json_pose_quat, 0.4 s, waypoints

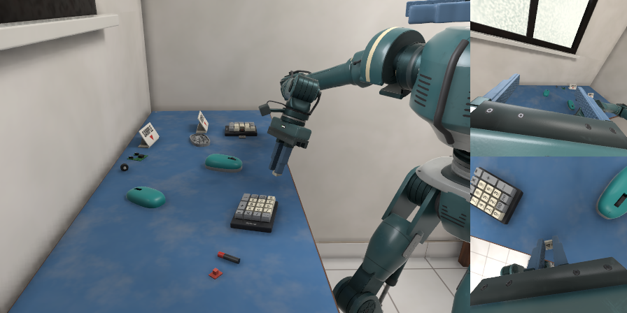R 372 -270 49, 36 0 -93, -2 -100 -1, 16. L 428 96 431, 62 -78 -7, -78 -62 3, 110. Base. Camera 907 432 444, -47 -80 -38, -86 51 0
{"right": {"position": [0.372, -0.270, 0.049], "rotation": [0.001, -0.983, 0.010, -0.183], "gripper": 0.016}, "left": {"position": [0.428, 0.096, 0.431], "rotation": [0.307, 0.664, -0.307, 0.609], "gripper": 0.110}, "base": [0.000, 0.000, 0.000]}

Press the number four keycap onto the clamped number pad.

{"right": {"position": [0.371, -0.351, 0.099], "rotation": [-0.037, -0.959, 0.217, -0.180], "gripper": 0.014}}
